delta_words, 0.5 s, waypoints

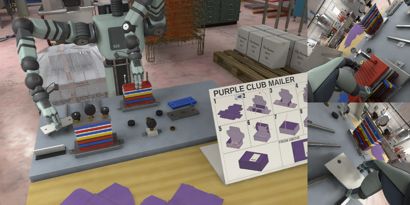R -449 610 914, 0 100 0, 63 0 -77, 57, tips 13 5 104, 20 75 105, 5 75 105, -8 34 49. L -106 532 1119, -1 100 0, -28 0 96, 55, tips 12 -4 105, 20 -72 105, 6 -72 106, -8 -36 47. Base. Camera 648, -2 49 87, 100 4 0

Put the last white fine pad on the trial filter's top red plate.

R right 61 up 72 away 38 cw 4 close 15t500509500i500495500m500496500r500501499 L up 3 away 1 open 11t500506500i500492500m500492500r500501502 B500500500
